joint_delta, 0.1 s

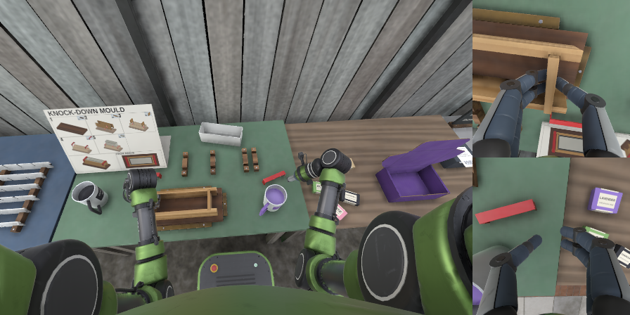R joints 23 -4 109 38 -110 61, 456 -304 907, 28 -6 -96, 18 -98 12, 28, tips 0 -23 146, 12 22 146, -12 22 146. L joints 11 -11 116 -35 -97 -106, 378 328 901, -1 -9 -100, -2 100 -9, 5, tips 0 12 144, 12 -10 147, -12 -11 146. Torso joints 714. Base. Camera 100 -5 1704, 51 -3 -86, -7 -100 0

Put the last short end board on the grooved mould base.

R500500500500500500501t500500500i500500500m500500500 L500496479501522515495t500472484i500528485m500525486 B500500500
